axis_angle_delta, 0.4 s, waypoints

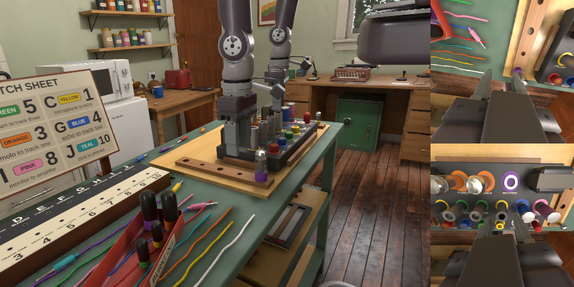R 402 -101 149, 0 0 -100, 20 -98 0, 46. L 351 260 135, 1 0 -100, 0 -100 0, 44. Base. Camera 48 767 372, 55 -75 -36, -82 -57 -6

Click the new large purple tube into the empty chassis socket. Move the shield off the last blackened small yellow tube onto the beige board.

right position: 0.0 -0.1 0.0
left position: -2.5 -5.9 -0.1; rotation: -0.70 0.71 -0.07 0.3
